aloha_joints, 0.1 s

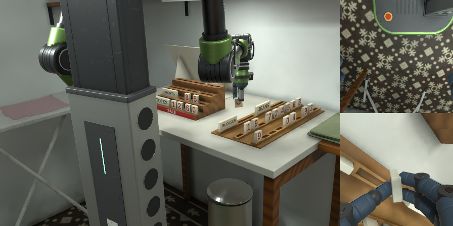R joints -13 2 97 -5 -112 -24, 491 -107 969, 35 27 -90, 73 52 44, 5, tips 0 -12 144, 12 11 146, -12 11 146. L joints -4 -34 89 -1 -93 -1, 92 221 773, 2 0 -100, -100 9 -3, 126, tips 0 75 145, 12 -74 147, -12 -74 147. Torso joints 816. Base. Camera -772 -704 1398, 75 57 -33, 59 -81 -7
[-0.071, -0.601, 1.553, -0.012, -1.624, -0.020, 1.00, 0.000, 0.075, 0.145, 0.012, -0.074, 0.147, -0.012, -0.074, 0.147, -0.231, 0.035, 1.694, -0.085, -1.959, -0.419, 0.04, 0.000, -0.012, 0.144, 0.012, 0.011, 0.146, -0.012, 0.011, 0.146, 0.816, 0.000, 0.000, 0.000]

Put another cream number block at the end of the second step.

[-0.071, -0.601, 1.552, -0.012, -1.624, -0.020, 1.00, 0.000, 0.075, 0.145, 0.012, -0.074, 0.147, -0.012, -0.074, 0.147, -0.311, 0.063, 1.669, 0.067, -1.952, -0.115, 0.00, 0.000, 0.015, 0.129, 0.012, -0.011, 0.135, -0.012, -0.013, 0.134, 0.816, 0.000, 0.000, 0.000]
